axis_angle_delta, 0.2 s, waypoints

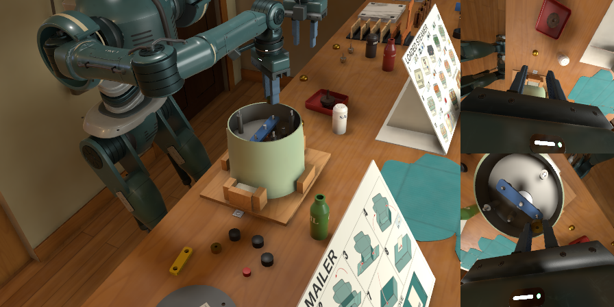R 444 14 215, 0 1 -100, -81 58 0, 22. L 427 267 255, 0 1 -100, 100 -1 0, 38. Base. Camera 882 -836 761, -45 66 -60, 86 50 -10

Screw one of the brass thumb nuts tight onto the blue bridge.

right position: 0.1 0.1 -1.9; rotation: 0.00 0.00 1.00 4.3; gripper: 0.0
left position: 0.0 0.0 0.0
